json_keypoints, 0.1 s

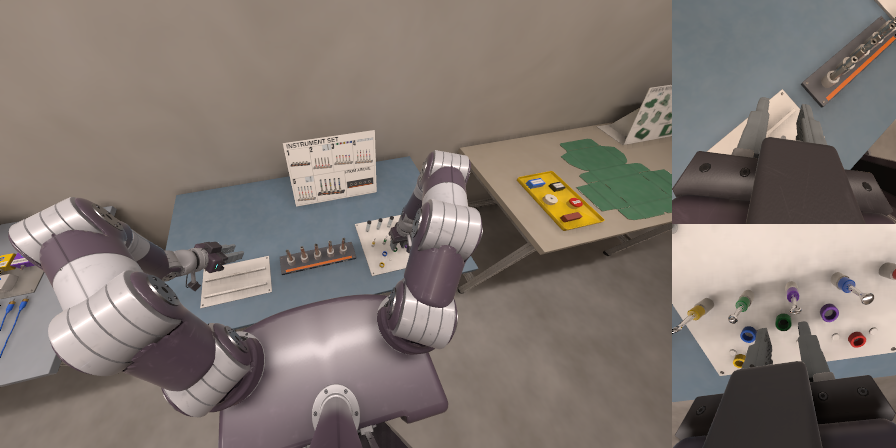R 375 -365 47, 0 0 -100, 1 -100 0, 33. L 421 248 179, 43 -52 -74, -76 -65 1, 34. Base. Camera 11 -16 886, 53 -12 -84, -23 -97 0
{"right": {"points": [375.7, -365.9, 166.7, 375.1, -339.0, 46.8, 375.4, -391.9, 46.6]}, "left": {"points": [369.1, 310.0, 267.7, 400.1, 230.4, 179.2, 441.4, 265.4, 178.6]}, "base": [0.0, 0.0, 0.000]}

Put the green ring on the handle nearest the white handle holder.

{"right": {"points": [376.1, -365.7, 156.4, 375.3, -338.9, 36.5, 375.7, -391.7, 36.3]}, "left": {"points": [369.3, 310.1, 267.6, 400.3, 230.5, 179.1, 441.6, 265.5, 178.6]}, "base": [0.1, -0.1, 0.000]}
